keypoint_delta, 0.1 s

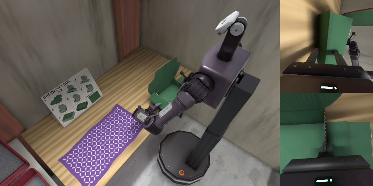R 390 1275 1131, -30 91 28, 69 0 73, 4. L 171 1232 872, 67 34 66, 24 -94 24, 56. Base. Camera 2073, 1 77 64, 100 -1 0

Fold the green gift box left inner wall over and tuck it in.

R502510501500502493506502500 L509493511499505499501496500 B500500500
